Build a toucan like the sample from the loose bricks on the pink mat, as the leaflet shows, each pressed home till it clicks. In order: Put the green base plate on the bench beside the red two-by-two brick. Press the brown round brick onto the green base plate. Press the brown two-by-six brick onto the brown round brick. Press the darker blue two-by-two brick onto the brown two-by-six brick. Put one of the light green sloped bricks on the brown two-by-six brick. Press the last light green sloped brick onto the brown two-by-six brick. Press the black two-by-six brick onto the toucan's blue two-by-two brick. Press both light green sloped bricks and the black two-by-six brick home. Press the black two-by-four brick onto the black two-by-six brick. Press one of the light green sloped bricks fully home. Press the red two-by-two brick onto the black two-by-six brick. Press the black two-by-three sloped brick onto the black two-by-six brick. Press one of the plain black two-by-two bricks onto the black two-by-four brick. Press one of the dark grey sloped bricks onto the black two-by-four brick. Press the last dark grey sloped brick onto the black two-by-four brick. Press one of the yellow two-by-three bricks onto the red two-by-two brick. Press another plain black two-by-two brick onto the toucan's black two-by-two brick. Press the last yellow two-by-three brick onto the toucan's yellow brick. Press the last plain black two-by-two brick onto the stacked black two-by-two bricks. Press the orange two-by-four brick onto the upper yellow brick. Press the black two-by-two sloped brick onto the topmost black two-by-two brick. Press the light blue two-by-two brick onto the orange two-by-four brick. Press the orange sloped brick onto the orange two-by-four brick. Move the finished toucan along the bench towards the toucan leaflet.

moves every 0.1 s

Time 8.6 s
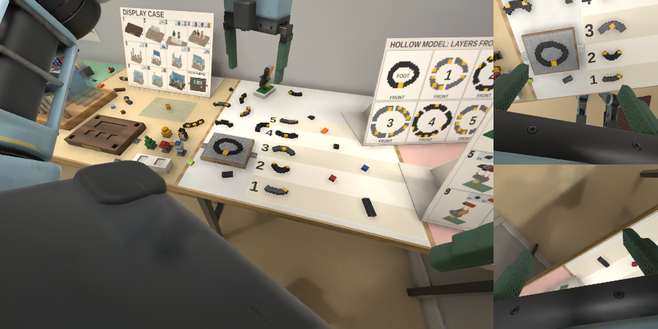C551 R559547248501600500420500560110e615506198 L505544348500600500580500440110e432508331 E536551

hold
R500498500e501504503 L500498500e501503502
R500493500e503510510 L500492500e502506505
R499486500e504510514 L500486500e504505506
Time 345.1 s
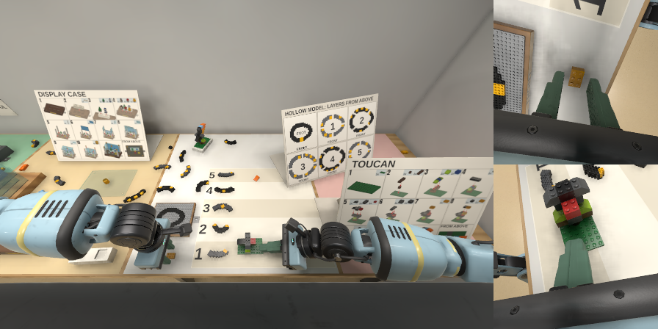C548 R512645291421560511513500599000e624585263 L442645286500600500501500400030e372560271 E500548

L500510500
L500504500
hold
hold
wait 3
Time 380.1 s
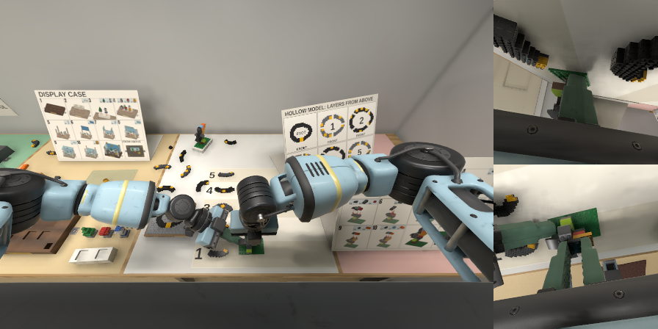C548 R505631294500600500600500502014e581564301 L496645296577561479527500596000e393568288 E500548

R499501501
R498501501
R498501500
hold
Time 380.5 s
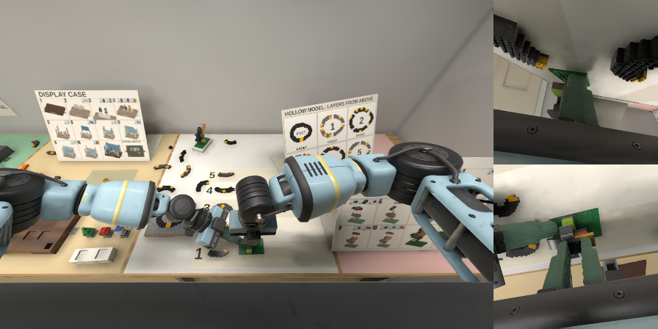C548 R505631294500600500600500502014e580565301 L496645296577561479527500596000e393568288 E500548

R500501499
hold
R501501499
R502501500
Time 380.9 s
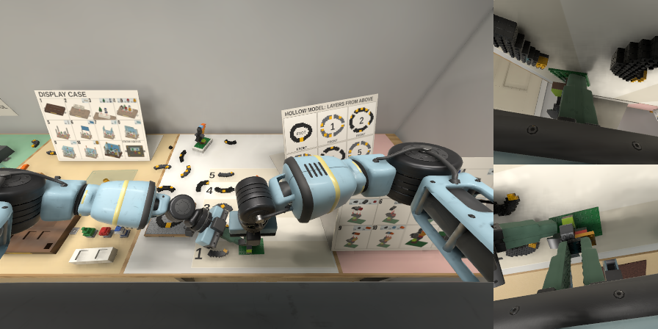C548 R505631293500600500600500503014e580565301 L496645296577561479527500596000e393568288 E500548

R502501502
hold
R500501502
R499501502
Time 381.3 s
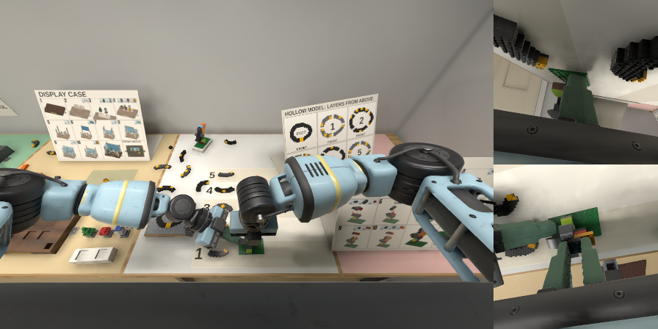C548 R505631294500600500600500503014e580565301 L496645296577561479527500596000e393568288 E500548

R499501501
R499501500
hold
R500501499
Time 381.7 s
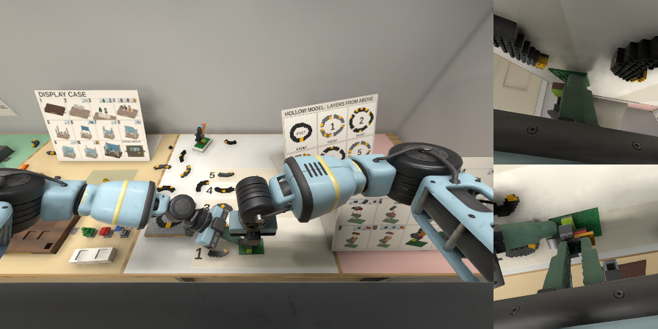C548 R505631294500600500600500502014e580565301 L496645296577561479527500596000e392568288 E500548

hold
R501501500
R501501501
hold
R500501501
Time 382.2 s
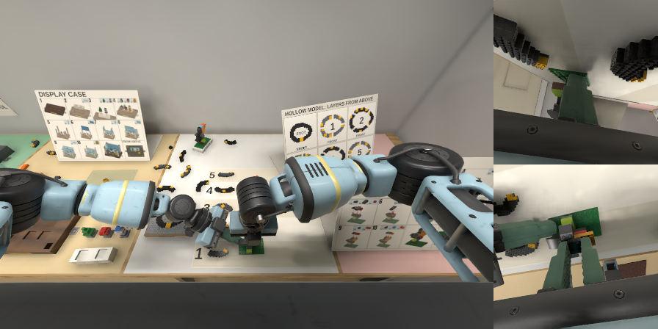C548 R505631294500600500600500502014e580565301 L496645296577561479527500596000e393568288 E500548

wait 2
R499502501
R499504501
R500505500
R500506500
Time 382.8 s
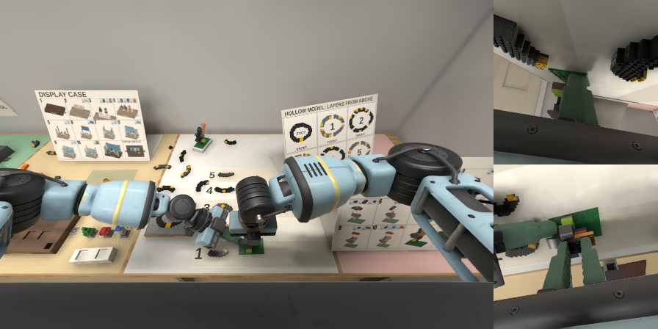C548 R505631294500600500600500502014e580565301 L496645296577561479526500596000e393568288 E500548

hold
hold
R499506500
R499508500
R499509500
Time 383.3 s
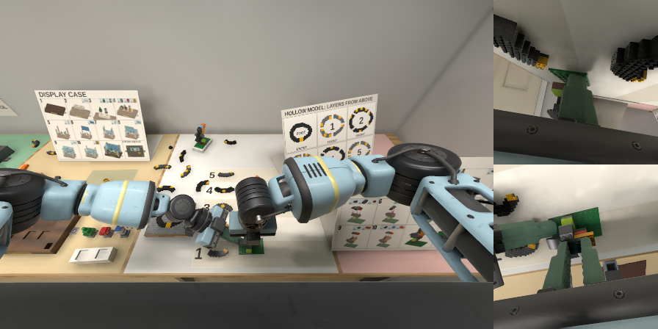C548 R504631294500600500600500502014e580565301 L496645296577561479526500596000e392568288 E500548

R499510501499500501500
hold
hold
R500505501500500500500
R500501501500500500510
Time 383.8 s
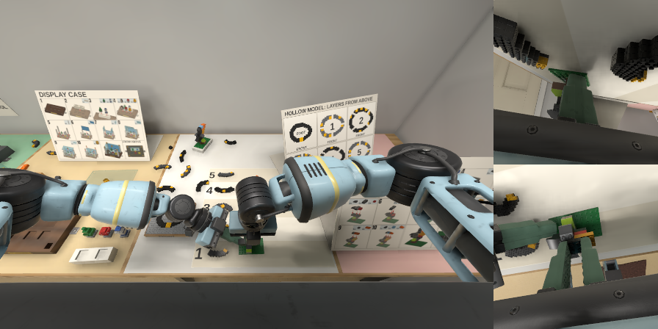C548 R505631294500600500600500503014e580565301 L496645296577561479526500596000e392568288 E500548

R500500501
hold
R500499500
R500498500
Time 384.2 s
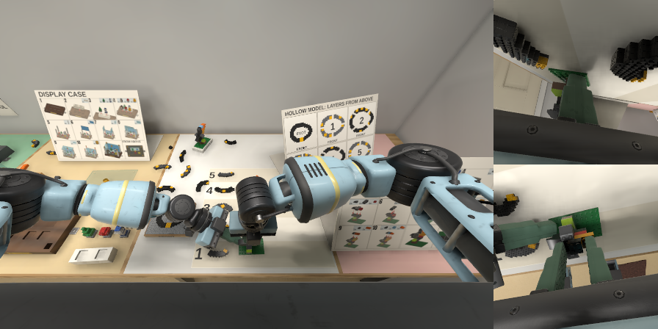C548 R505631294500600500600500503024e580565301 L496645296577561479527500596000e392568288 E500548

R500494501
R501489501500499500500
R505483500500496500500 L499503499
R511480499500491500500 L497498500
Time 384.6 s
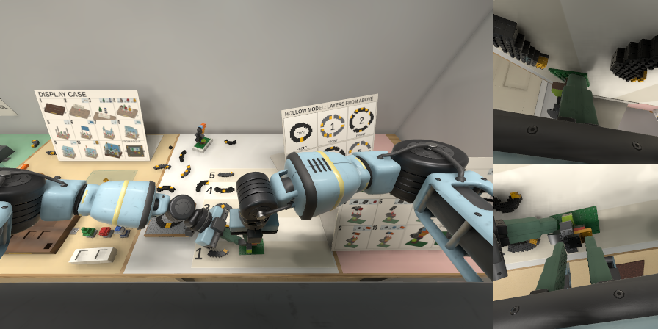C548 R505626293500600500600500505024e581562301 L496645295577561479527500596000e393568288 E500548

R519481500500481500500 L488490503
R526484499500472500500 L479479506501500501500
R529488498500468500500 L477468506505502502500
R530491498500468500500e530485491 L480459505508505503500
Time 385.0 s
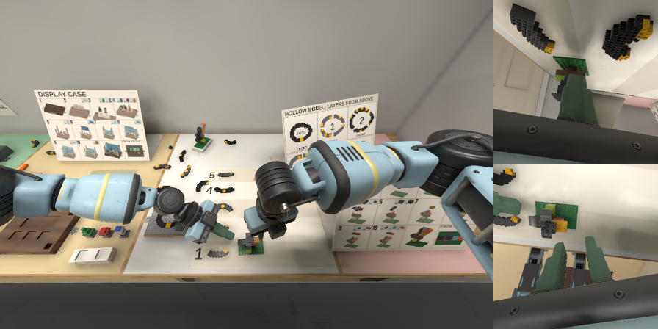C548 R516619293500600500591500541024e592556299 L489636297575563480528497596000e386560285 E500548

R531493499500468500500e530485489 L481455505512506504500
R532494499500467500500 L478456505514508505530
R531495498500467500500 L470462506514509505500e481461482
R531496498500468500500 L461469508514509506500e476472474
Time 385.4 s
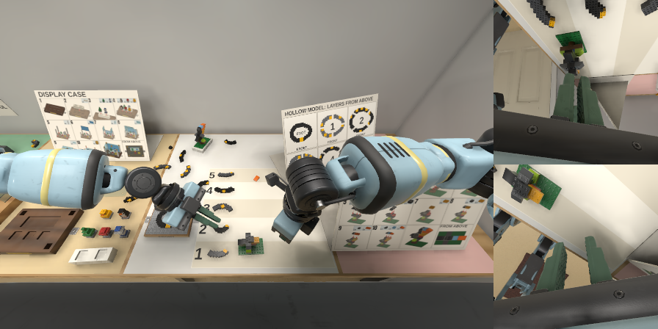C548 R529616292499600500561500579024e605550293 L478617300569571486538481590013e378541280 E500548

R531496498500468499500 L455475509514509506500
R532496498500467499500 L452479510513509506500e472496463
R532495499500467500500 L451481510513510507500e475500463
R531496499500468500500 L450483510513510507500e479499465
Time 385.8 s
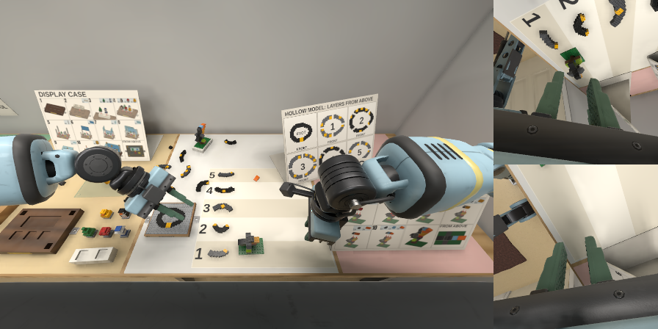C548 R543614292500600501517500599024e618547284 L458607304560579493552467579030e366538264 E500548

R528497498500472500500 L450484510513510507500
R523497499500477500500 L449484511513511508500
R512498500500486500500 L449483511512511508500
L449483511511511508500
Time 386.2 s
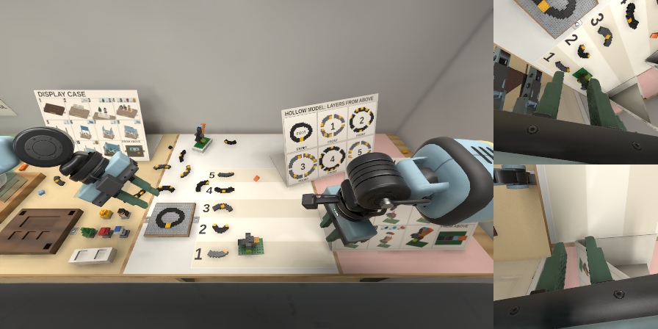C548 R552612291499600500484500599024e627546275 L436599308551586501567460562030e359538250 E500548

R500501501 L449483512512511508500
L449483511511511509500
L449483510511511509500
L449483511511511509500
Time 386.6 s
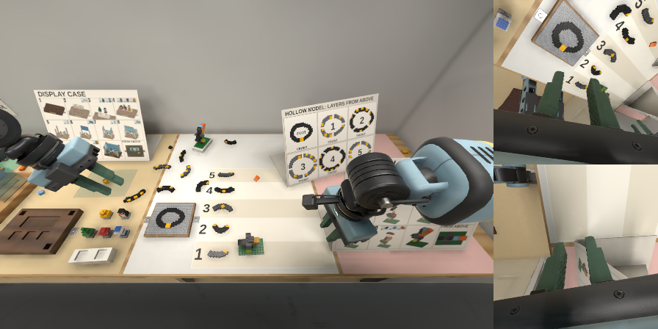C548 R552612291500600500483500599024e627546275 L414592313541591509581459543030e356540239 E500548

L448483511510512510500
R500500500 L448482511509512510500
L449482511509511510500
L450482511509511510500
